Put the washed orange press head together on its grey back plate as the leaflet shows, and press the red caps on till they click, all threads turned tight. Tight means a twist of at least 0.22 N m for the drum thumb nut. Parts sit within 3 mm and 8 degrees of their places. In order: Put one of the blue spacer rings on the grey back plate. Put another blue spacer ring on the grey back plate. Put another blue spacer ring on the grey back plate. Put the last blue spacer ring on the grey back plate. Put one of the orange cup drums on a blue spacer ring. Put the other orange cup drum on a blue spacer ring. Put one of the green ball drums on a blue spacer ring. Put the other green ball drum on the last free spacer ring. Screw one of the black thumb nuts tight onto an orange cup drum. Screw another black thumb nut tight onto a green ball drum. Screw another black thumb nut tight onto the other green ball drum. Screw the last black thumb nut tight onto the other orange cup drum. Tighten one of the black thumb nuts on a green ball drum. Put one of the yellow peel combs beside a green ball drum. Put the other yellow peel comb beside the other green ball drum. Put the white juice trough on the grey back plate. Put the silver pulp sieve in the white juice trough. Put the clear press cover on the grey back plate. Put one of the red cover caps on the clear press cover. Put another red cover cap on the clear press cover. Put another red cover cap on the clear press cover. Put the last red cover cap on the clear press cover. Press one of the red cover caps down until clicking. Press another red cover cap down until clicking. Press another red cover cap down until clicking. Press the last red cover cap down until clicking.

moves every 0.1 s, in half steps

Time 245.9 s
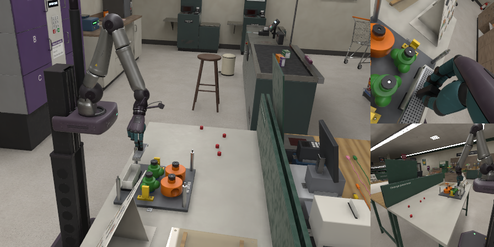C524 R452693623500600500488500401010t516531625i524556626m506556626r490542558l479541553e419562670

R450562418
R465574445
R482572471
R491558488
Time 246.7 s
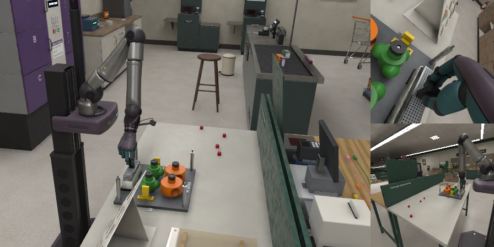C524 R445709611500600500488500401010t516531625i524556626m506556626r490542558l479541553e443576673

hold
hold
Rt500508498m500497499l500499501
R497500498
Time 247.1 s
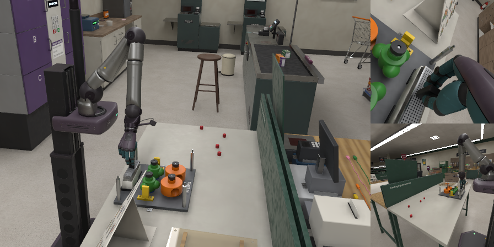C524 R445709611500600500489500401010t515531625i524556626m506556626r490542558l479541553e443576673

R496502495499498502500e508508507
R497506494498494503500e515514506
R497512494e517516503
R498516496e519516495
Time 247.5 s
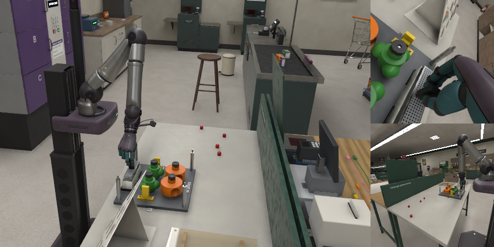C524 R445710610499600499491499400010t515531625i524556626m507556626r490542559l479540554e445578674

R497518498
R498518499
R497524501
R497532501
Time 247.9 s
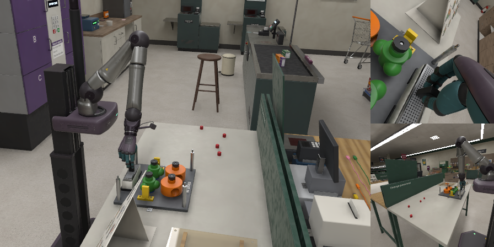C524 R445713610498600499491499400010t515530625i524555626m506555626r490542559l479540554e448581672

R497538498
R498540496
R498534496
R498526496
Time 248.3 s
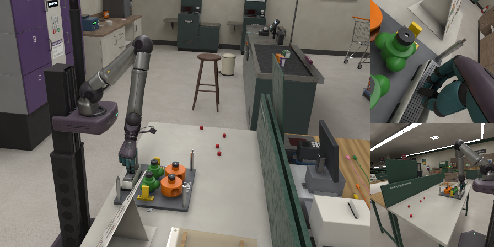C524 R445719610498600499491498400011t515528625i524555625m506554625r490542559l479540554e453585666

R498520496
R498516496
hold
hold
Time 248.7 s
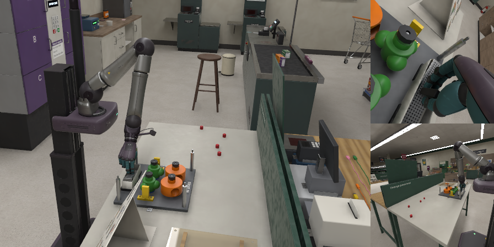C524 R444721610499600498491498400011t515529625i524555625m506555625r490542559l479540554e455587664

hold
R498492499
R498472499
R497446498
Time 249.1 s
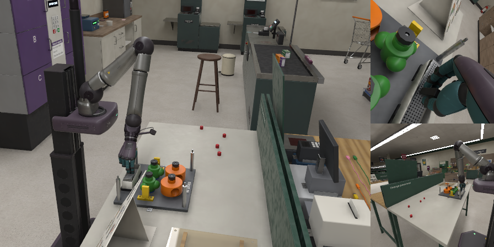C524 R445719610498600498491498400011t515529625i524555625m506555626r490542559l479540554e454586666

R497430498
R498434499
R499450502
R500470500
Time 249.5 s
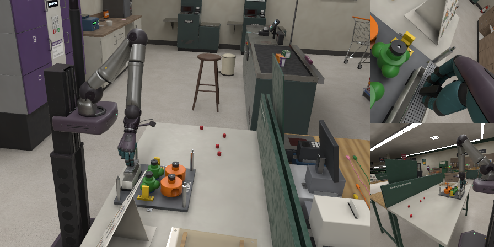C524 R444709610499600499491499400010t515531625i524556626m507556626r490542559l479540554e445578675

hold
hold
hold
hold
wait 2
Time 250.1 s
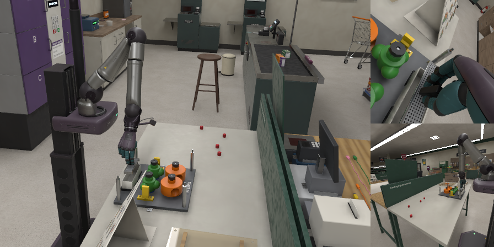C524 R445708610498600499491499400010t515531625i524556626m507556626r490542559l479540554e444577677

R497500501t502508498i499497499
hold
hold
hold
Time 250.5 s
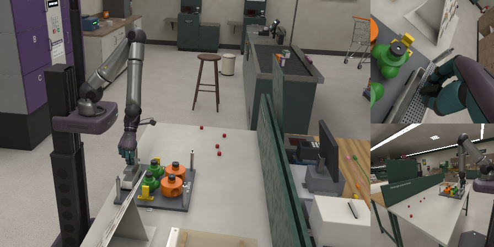C524 R445708610498600499491499400010t516531625i524557626m507556626r490542559l479540554e444577677

R496502495509500505500e493490473
R497506494516500512500e480478433
R500508493522498515500
R498510496517498510500e482484434
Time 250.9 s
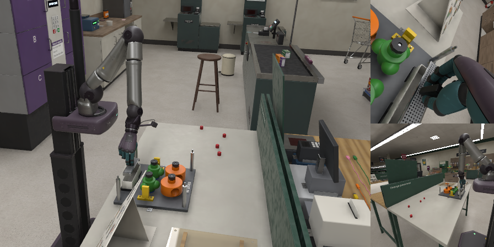C524 R444709610493599507491507401010t516531625i524557626m507556626r490542559l479540554e442575668

R497514498
R497516501
R499520502
R498524499
